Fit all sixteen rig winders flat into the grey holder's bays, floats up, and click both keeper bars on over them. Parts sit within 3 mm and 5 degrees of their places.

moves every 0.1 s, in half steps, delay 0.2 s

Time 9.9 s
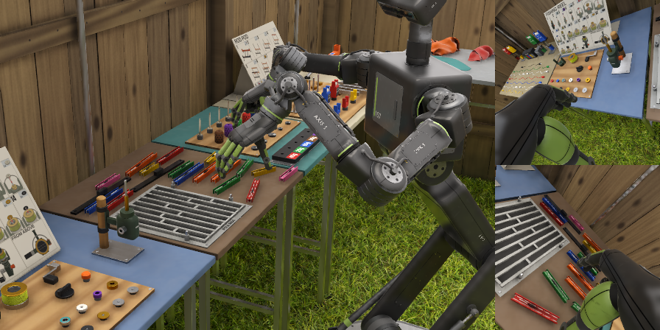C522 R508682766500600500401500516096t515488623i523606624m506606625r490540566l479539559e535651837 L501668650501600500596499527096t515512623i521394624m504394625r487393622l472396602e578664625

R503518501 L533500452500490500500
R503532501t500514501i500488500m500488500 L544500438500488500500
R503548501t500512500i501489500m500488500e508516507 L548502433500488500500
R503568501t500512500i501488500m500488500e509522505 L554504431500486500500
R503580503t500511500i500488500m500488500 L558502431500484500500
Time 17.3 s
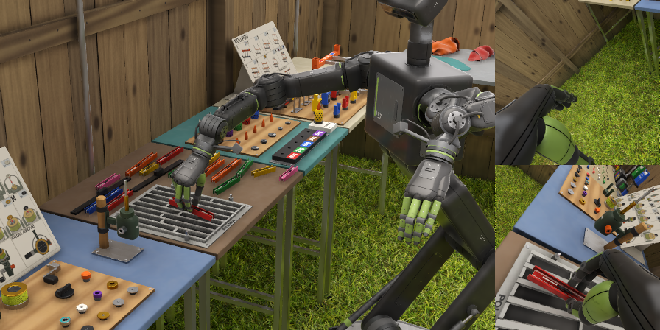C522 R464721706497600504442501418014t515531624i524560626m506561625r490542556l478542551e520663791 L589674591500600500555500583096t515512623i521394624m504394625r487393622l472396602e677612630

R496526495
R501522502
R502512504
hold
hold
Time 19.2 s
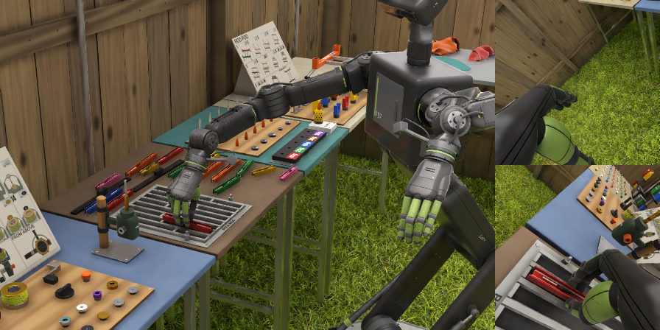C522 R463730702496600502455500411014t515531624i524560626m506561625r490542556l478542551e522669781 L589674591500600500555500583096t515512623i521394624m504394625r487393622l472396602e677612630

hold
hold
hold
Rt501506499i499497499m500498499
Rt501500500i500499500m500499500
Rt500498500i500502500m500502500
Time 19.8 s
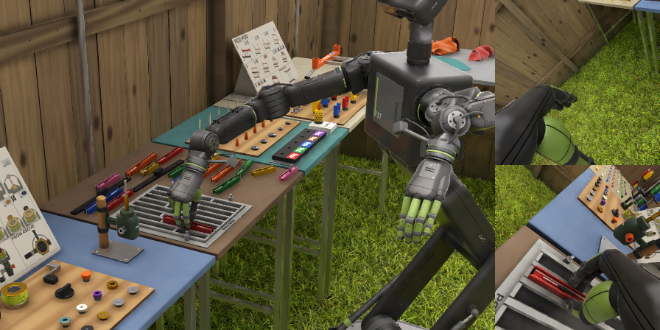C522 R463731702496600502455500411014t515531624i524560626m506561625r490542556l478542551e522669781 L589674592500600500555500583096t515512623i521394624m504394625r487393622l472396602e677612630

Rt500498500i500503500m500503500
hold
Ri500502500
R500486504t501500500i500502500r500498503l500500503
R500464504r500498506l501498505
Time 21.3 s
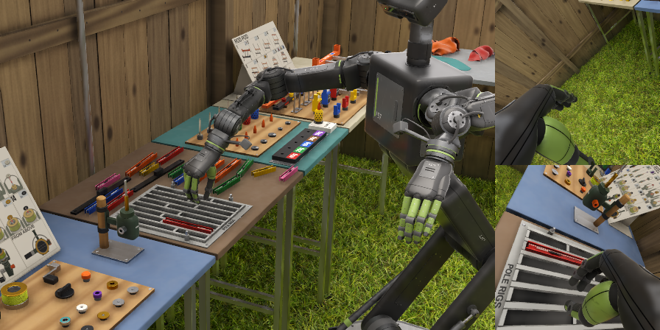C522 R472722726498600503424500435020t515529624i524564626m506564625r490540565l478539559e522663808 L589674592500600500555500583096t515512623i521394624m504394625r487393622l472396602e677612631

R536498600499532498500
R536498600499530498500
R534498601499530498500
R534500601499530498500
R536500600500530500500
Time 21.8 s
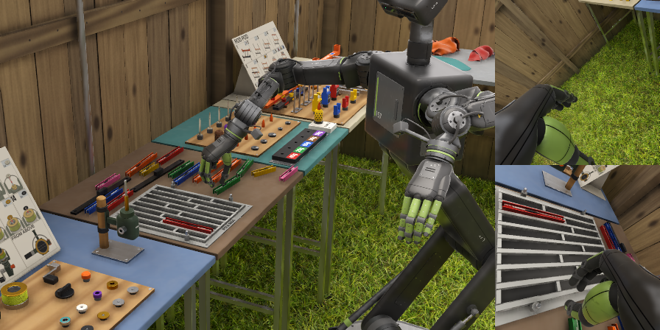C522 R482722753499600502409500459020t515529624i524564626m506564625r490540566l478539560e532661831 L589674592500600500555500583096t515512623i521394624m504394625r487393622l472396602e677612630

R536500602502532499500
R534500601501532497500
R534498601499532498500
R534498601500530500500
R534500601500530500500
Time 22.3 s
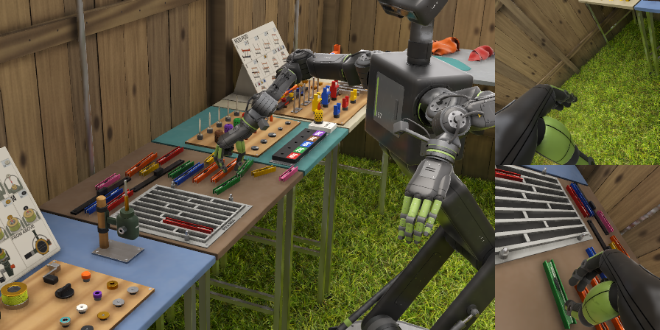C522 R491722780500600502401500488020t515529624i524564626m506564625r490540566l478539560e548658849 L589674592500600500555500583096t515512623i521394624m504394625r487393622l472396602e677612630

R530500594500532500500
R526500576499530498500
R519504555499530498500
R511510537500532500500
R506518522500524500500
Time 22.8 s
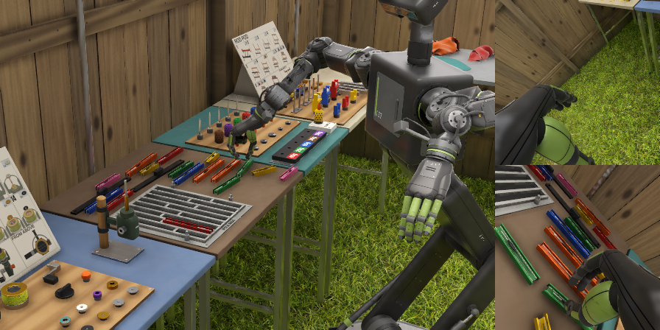C522 R500722804500600501401500517020t515529624i524564626m506564625r490540566l478539560e565651861 L590673592500600500555500583096t515512623i521394624m504394625r487393622l472396602e677612630

R503524507
R501518502
R500508500
hold
hold
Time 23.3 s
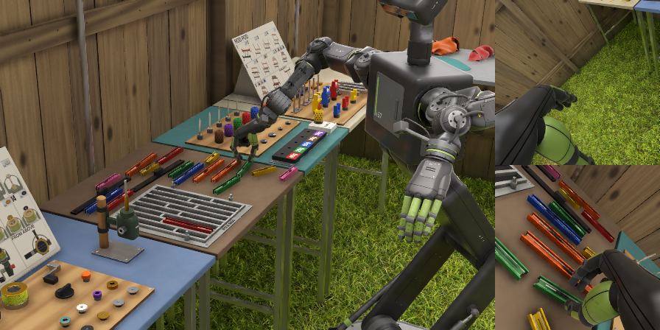C522 R501726808500600500405500530020t515529624i524564626m506564625r490540566l478539560e566651861 L589673592500600500555500583096t515512623i521394624m504394625r487393622l472396602e677612630

hold
hold
R497500499
R497500497500502500500
R497500497
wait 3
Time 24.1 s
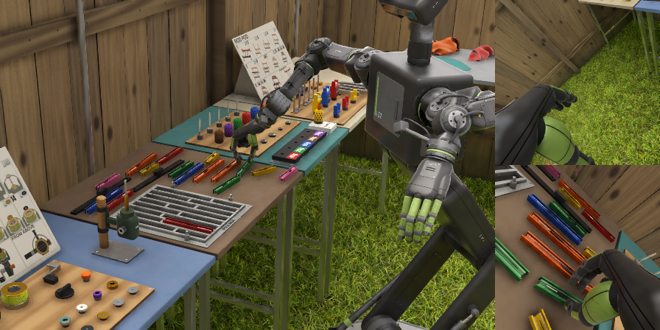C522 R501727808500600500405500531020t515529624i524564626m506564625r490540566l478539560e565651861 L589673592500600500555500583096t515512623i521394624m504394625r487393622l472396602e677612630

R504506509500498500500t500499500i500502500m500502500
R508514516
R506518513i500501500
R504520505
R502520499
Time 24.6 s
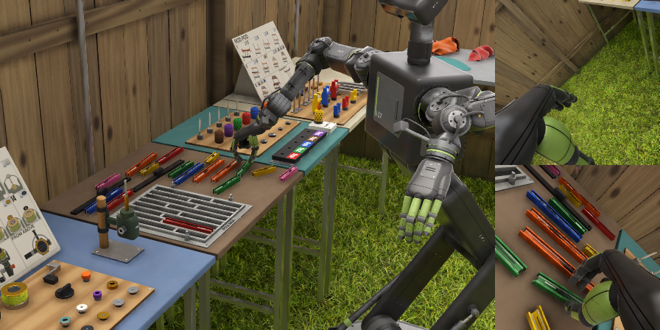C522 R502729810500600500405500530023t515528624i524566626m506565625r490540566l478539560e566651861 L589673592500600500555500583096t515512623i521394624m504394625r487393622l472396602e677612630

R500516500501500497500
R497508499
R500504500500500500500
R500500500
hold
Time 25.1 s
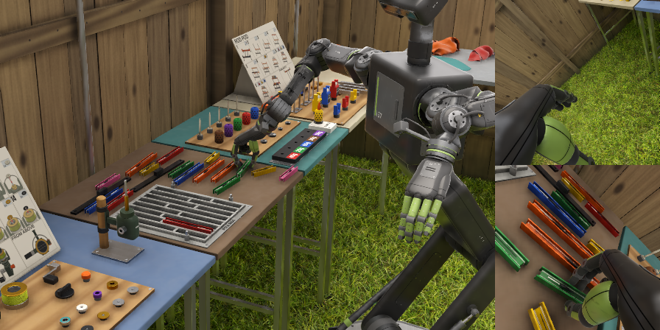C522 R502733810501600501405501530023t515528624i524566626m506566625r490540566l478539560e565652861 L589673592500600500555500583096t515512623i521394624m504394625r487393622l472396602e677612630

Rt500505500i500494500m500495500
hold
Rt500505500i500494500m500495500
Rt500500499i500498500
Rt500505499i499497499m500498499
Rt501510497i499495498m500497498r500500498l501500498
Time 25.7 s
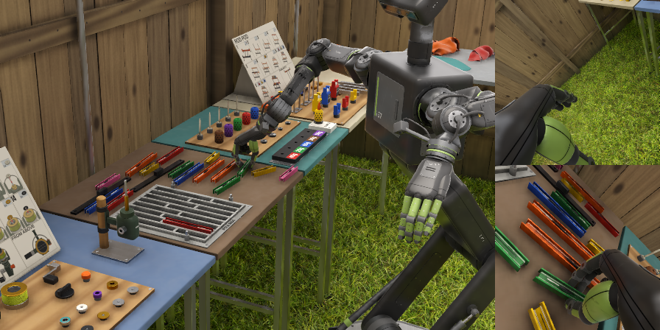C522 R502733810501600501405500530016t515531625i524561626m506562626r490540566l478539560e565652861 L589673592500600500555500583096t515512623i521394624m504394625r487393622l472396602e677612630

R500496500t501514497i499494498m500496498r500500497
R500474500t501512496m500495498l501500497
R499452498500498500500t501512497i499494498r500500497
R496450491500486500500r500500497l500500498
R493460479502472499500i499493498r500500497l500500498
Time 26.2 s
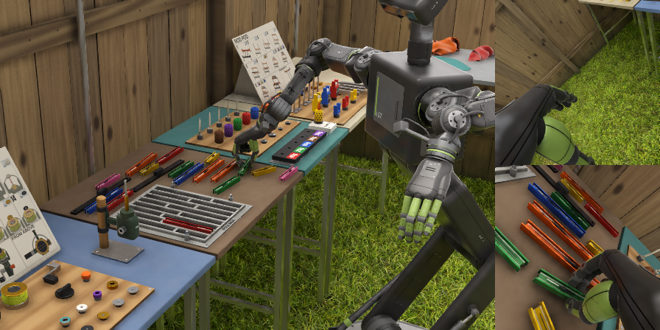C522 R502731810501600501405501530014t515532624i524560626m506561625r490540563l479539557e566652861 L589673592500600500555500583096t515512623i521394624m504394625r487393622l472396602e677612630

R488470459502466499500
R481478440500464500500r500501497l500501498
R474488420500466500500
R468496407500466500500r500501498l500501498e435522464
R466498399501466502500e429520456
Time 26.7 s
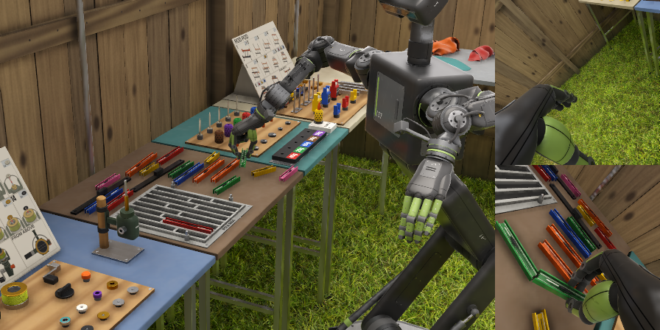C522 R500721802501600502400501507014t515532624i524560626m506561625r490540559l479540554e565650861 L590673592500600500555500583096t515512623i521394624m504394625r487393622l472396602e677612630

R466496399501466502500t502512497r499501498l500501498e430522449
R469500400502466499500e436528448
R470500402501466502500e437522441
R470500402501466502500
R467498401501466502500
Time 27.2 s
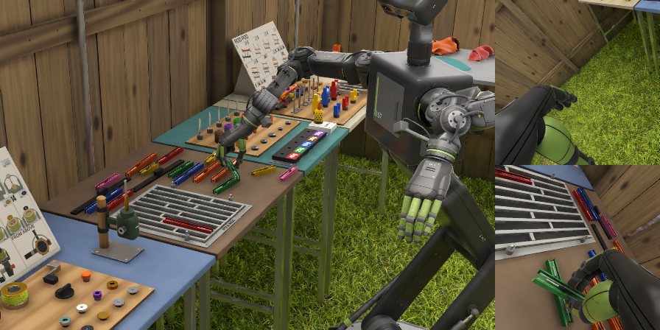C522 R491720775500600503403501474014t515532625i524560626m506561625r490542556l478542551e547657849 L589674592500600500555500583096t515512623i521394624m504394625r487393622l472396602e677612630

R470498402500466500500
R470498402500466500500
R471498403501466502500
R469498404499466503500
R469498404499466503500
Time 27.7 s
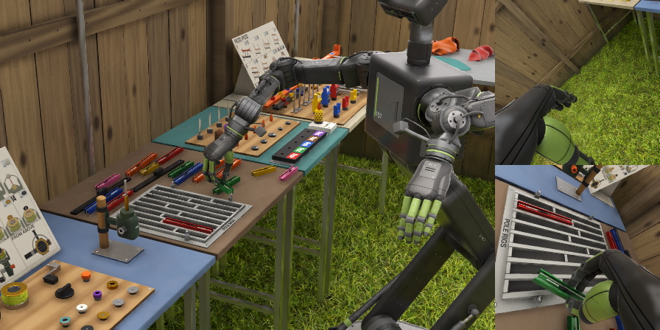C522 R482721748499600504417501445014t515532625i524560626m506561625r490542556l478542551e532661830 L589674592500600500555500583096t515512623i521394624m504394625r487393622l472396602e677612630

R471498405499466503500e467496414
R475498417499466503500
R479496435499466503500
R487506458501466502500
R491512476499468503500
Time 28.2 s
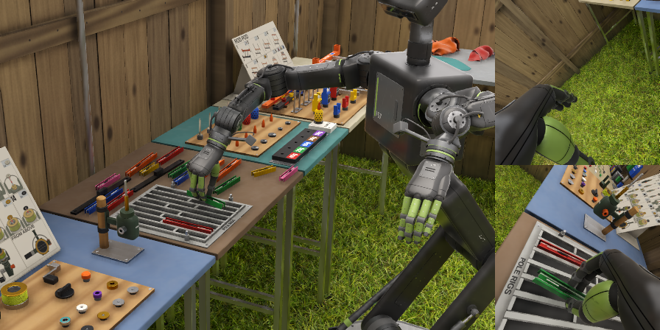C522 R473721722497600504439501421014t515532625i524560626m506561625r490542556l478542551e522661808 L589674591500600500555500583096t515512623i521394624m504394625r487393622l472396602e677612630

R496522491499480503500
R500526500
R502516504
R502504504
hold
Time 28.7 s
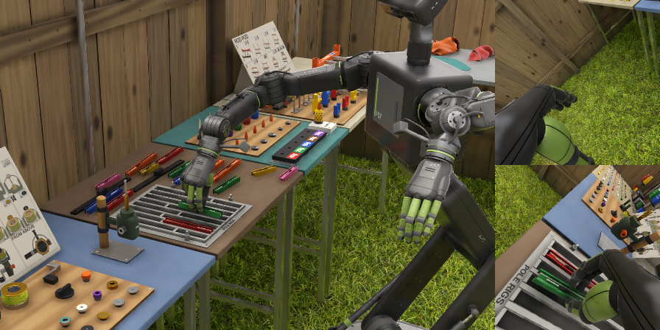C522 R471725715495600503457500410014t515532625i524560626m506561625r490542556l478542551e521664800 L589674592500600500555500583096t515512623i521394624m504394625r487393622l472396602e677612630

hold
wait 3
R503496505
hold
hold
Rt503512496r500501500
